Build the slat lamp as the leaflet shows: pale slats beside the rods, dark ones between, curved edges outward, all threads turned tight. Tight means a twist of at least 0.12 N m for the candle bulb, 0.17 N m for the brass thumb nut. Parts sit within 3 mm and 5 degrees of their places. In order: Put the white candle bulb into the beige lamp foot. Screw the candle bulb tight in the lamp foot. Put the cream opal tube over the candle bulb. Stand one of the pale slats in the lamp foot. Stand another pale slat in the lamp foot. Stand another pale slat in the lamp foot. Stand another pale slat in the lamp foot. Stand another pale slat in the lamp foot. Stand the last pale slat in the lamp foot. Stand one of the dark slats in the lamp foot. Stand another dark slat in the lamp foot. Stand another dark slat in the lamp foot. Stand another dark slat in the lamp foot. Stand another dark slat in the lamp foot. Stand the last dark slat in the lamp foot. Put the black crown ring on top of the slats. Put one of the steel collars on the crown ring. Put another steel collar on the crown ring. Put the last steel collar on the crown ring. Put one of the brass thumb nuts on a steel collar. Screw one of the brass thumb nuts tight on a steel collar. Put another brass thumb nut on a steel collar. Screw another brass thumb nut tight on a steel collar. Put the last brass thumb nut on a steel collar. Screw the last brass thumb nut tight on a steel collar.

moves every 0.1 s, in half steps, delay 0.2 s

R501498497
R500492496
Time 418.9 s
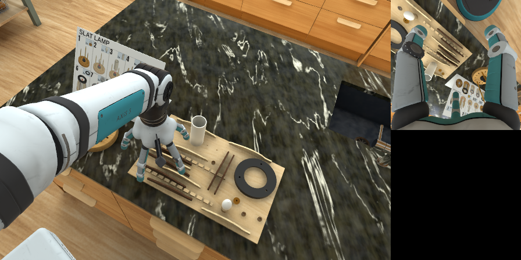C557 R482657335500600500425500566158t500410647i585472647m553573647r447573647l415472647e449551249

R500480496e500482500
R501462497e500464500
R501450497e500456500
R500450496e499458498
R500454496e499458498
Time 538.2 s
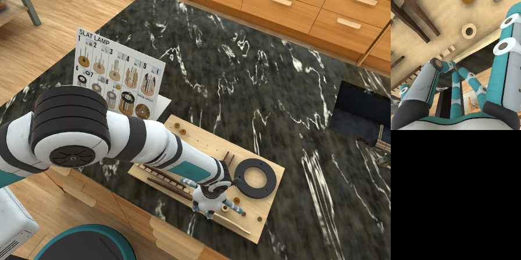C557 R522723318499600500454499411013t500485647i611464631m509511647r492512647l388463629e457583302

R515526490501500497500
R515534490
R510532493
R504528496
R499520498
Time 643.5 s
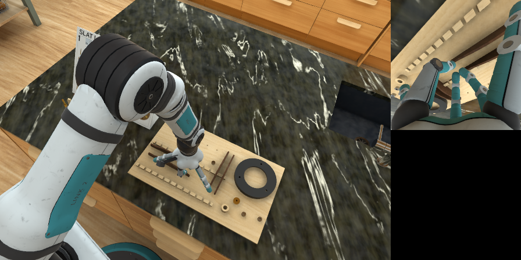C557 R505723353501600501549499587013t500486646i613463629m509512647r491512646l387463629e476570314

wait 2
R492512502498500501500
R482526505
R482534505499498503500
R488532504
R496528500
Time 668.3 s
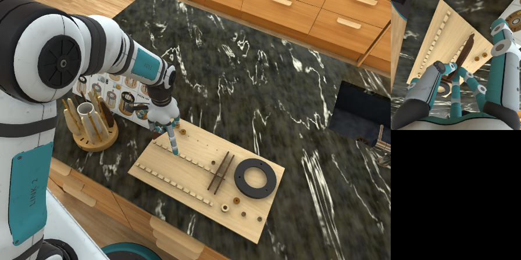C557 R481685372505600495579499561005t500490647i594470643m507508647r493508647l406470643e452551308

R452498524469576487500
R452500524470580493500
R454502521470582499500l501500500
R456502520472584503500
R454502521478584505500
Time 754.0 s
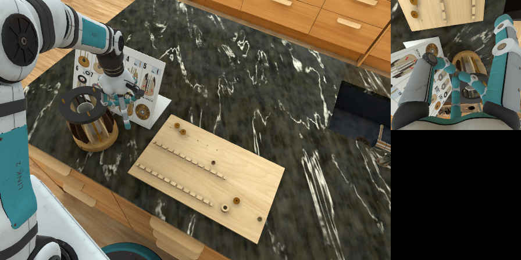C557 R444677393499600500400499496012t500486632i600468639m508511633r492511633l400468639e438553312

R425490547503484501500
R437496540503488501500
R450502530500494500500
R463506521500498500500
R480504510r501497498
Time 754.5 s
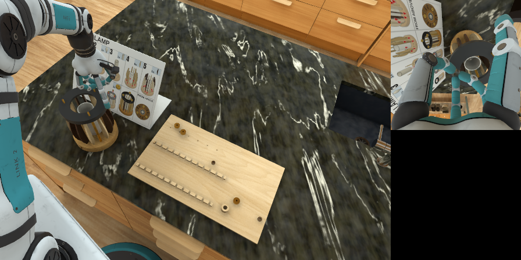C557 R420675409499600500402499479012t500486632i600468639m508511633r492511633l400468639e428561321

R494500501
hold
hold
hold
hold
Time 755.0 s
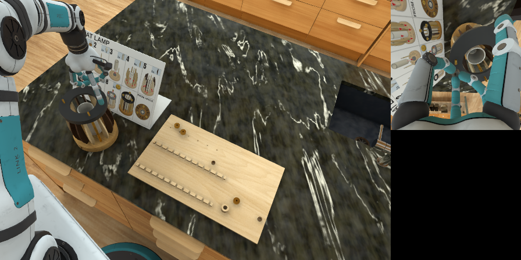C557 R416676411499600500402499478012t500485633i600468639m508511632r492511633l400468639e427563323

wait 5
R502496495
hold
hold
hold
hold
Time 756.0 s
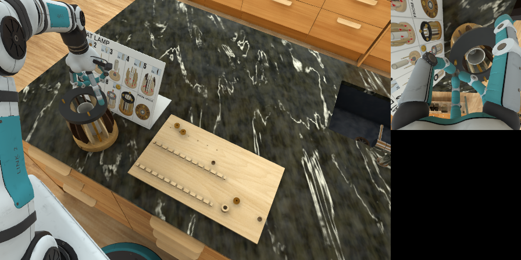C557 R417676411499600500402499478012t500485633i600468639m508511632r492511633l400468639e427563322

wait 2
R499506498
R497514499
R498520496
R500520496
R500516496
R501512497
R501508497
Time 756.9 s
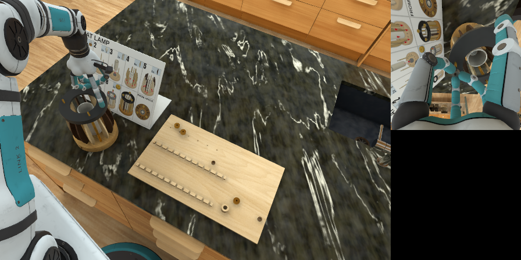C557 R416681411499600500402499478012t500485633i600468639m508511632r492511633l400468639e426565324

R501506497
R500506496
R500506496
R500504496
R501502497
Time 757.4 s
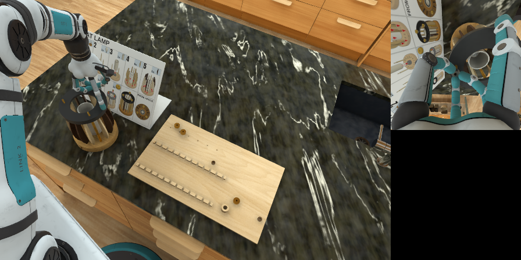C557 R416683411499600500402499478012t500485633i600468639m508511632r492511633l400468639e426566325

hold
hold
hold
hold
hold
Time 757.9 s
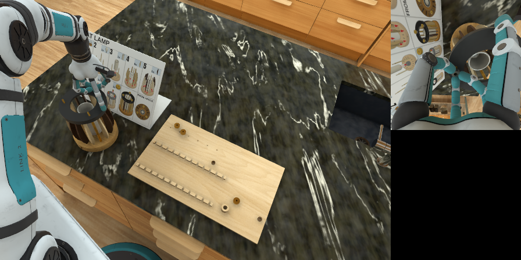C557 R416684411499600500402499478012t500485633i600468639m508511632r492511633l400468639e426566326

R500504496
R500512496
R500514496
R499510498
hold
Rt500502499m499499499r501498499
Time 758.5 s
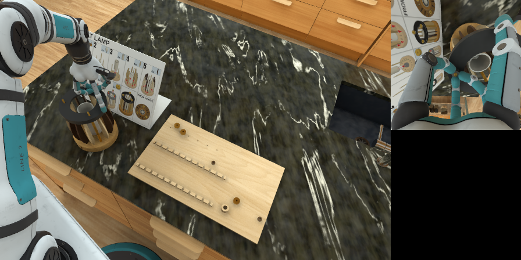C557 R416687411499600500402499478012t500485633i600468639m508511632r492511633l400468639e426568327

R500498496t500501500r500499500
Rt500499500m500501500r500501500
Rm501501500
R501498497t500499499r499501499
Rt500499500m501501500r499501500
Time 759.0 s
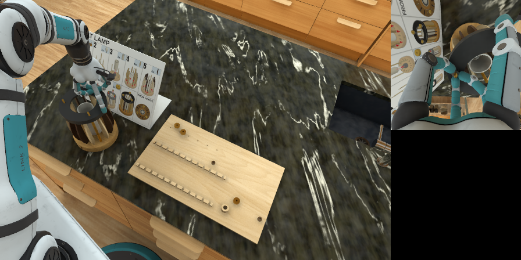C557 R416687411499600500402499478014t500484633i600468639m508512633r491512633l400468639e426568327

Rt500497500m502502500r498503500
Rt500495500i504499497m503504500r497504500l496499497
Rt500496500i508498495l492497494
Rt500498500i511497492l491497493
R502492495i509497493l493497494
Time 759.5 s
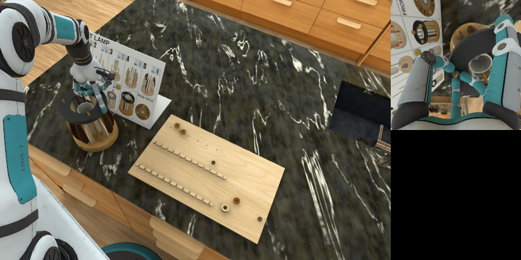C557 R416687411499600500402499478020t500481633i600467639m510514633r490514633l400468639e426568327

R513468491500502500500m501501500l494498496
R530446485500504500500i503499497
R565452474501510502500l497499498
R597474458500514500500
R615490453500518500500i502499498
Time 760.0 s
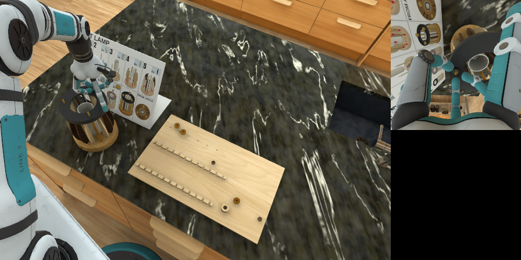C557 R419682410499600500402499480025t500479633i612464631m512517633r488516632l389464630e428564324

R615496453500520500500i503499497
R614498454499522498500
R611498453499524498500i501499499
R613498452500526500500i501499499
R615498453500526500500
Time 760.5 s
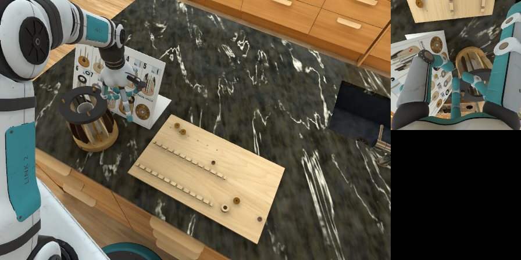C557 R451679398499600500400499499025t500479633i612464630m512517633r488516632l387463629e443555315

R614502454499528498500i501500499
R611512453499528498500
R607530455499528498500
R602548458499528498500
R591566463500528500500
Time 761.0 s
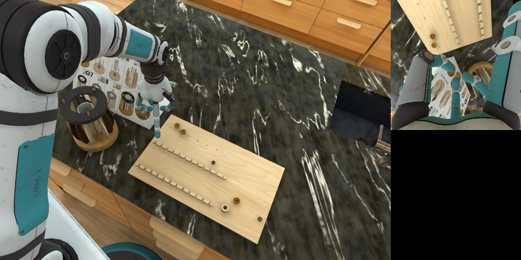C557 R481681385498600500403498524025t500479633i613463629m512517633r488516632l387463629e456555311

R583578465500528500500
R579584465501526497500
R580586467501524497500
R580586467501524497500
R579586465502522499500
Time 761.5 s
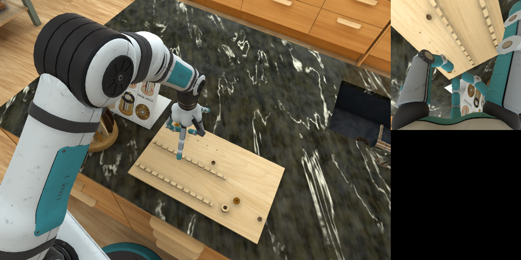C557 R505701376499600500412499548025t500479633i613463629m512517633r488516632l387463629e471567316

R577584466502520499500
R575580467499518498500
R564570472499514498500
R550554479502510499500
R527528487
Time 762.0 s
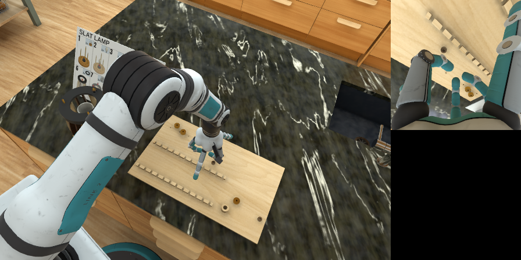C557 R526724368499600500423499564025t500479633i613463629m512517633r488516632l387463629e486584318

R508508494
R501498497
hold
hold
hold
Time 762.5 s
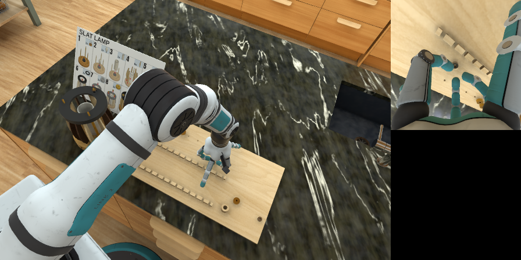C557 R531730366499600501425499566025t500479633i613463629m512517633r488516632l387463629e489588317

hold
R499508498499498498500
R501518497
R501524497
R501522497499500498500
R501520497
R499518498
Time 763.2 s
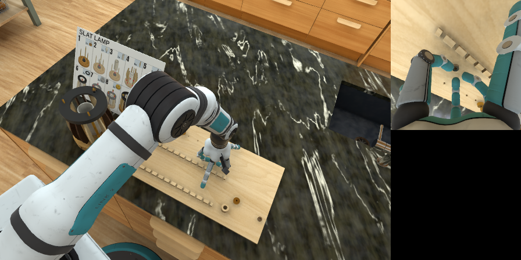C557 R531734366500600500424500565025t500479633i613463629m512517633r488516632l387463629e489592319

R499512498
R499506498
hold
hold
Rt500502500m499499500r501499500
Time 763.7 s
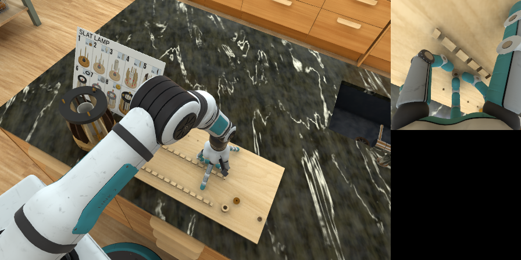C557 R532738366501600500424500565025t500479633i613463629m512517632r488516632l387463629e490594320

Rt500505500m497496500r503496500
hold
Rt500505500m497496500
Rt500505500m497496500r503496500
Rt500505500
Rt500499500m500500501r500501500
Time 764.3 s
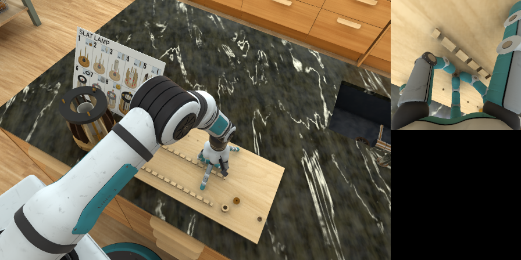C557 R531738366501600500424500565014t500486632i613463629m509512632r491512632l387463629e490594320

Rt500501498i498501502m499499498r501499498l501500501
Ri496501504l503501503
R501496497t500503499i494502505l505502504
R501490497i495502505l505502504
R501482497i496501504m499499500l504501503
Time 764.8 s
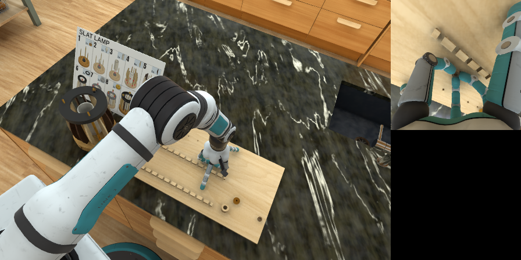C557 R531738366500600500424500565013t500486632i611464631m508512632r491512632l389464631e490594320

R498474496i495502504l506502504
R498468496t500502498i498501502l506502505
R499466498
R502472499
R501484497
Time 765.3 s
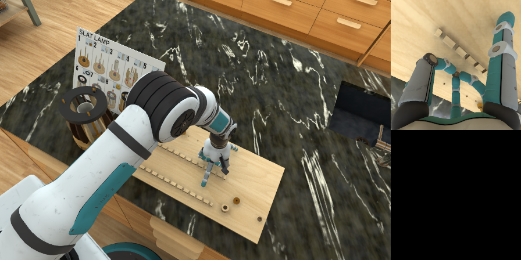C557 R531731366501600500424500565013t500487632i603467638m509512633r491512632l398467638e488589318

R501492497m498498498r501498500l499500499
hold
hold
Rl501500501
hold
